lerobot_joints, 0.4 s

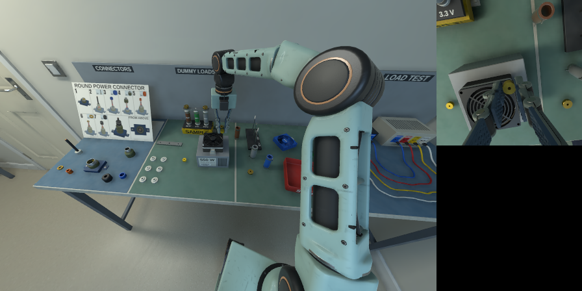R joints -14 39 39 72 -24 76 -152, 488 351 155, 0 0 -100, 41 -91 -1, 19. Torso joints 302. Camera -6 166 589, 64 27 -72, 38 -92 0
{"j1.pos": -14.4, "j2.pos": 39.4, "j3.pos": 38.9, "j4.pos": 72.4, "j5.pos": -23.9, "j6.pos": 76.2, "j7.pos": -152.1, "grip.pos": 14, "t1.pos": 302.3}

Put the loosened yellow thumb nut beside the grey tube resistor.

{"j1.pos": -13.7, "j2.pos": 36.4, "j3.pos": 37.6, "j4.pos": 73.5, "j5.pos": -21.5, "j6.pos": 77.2, "j7.pos": -151.8, "grip.pos": 8, "t1.pos": 302.6}
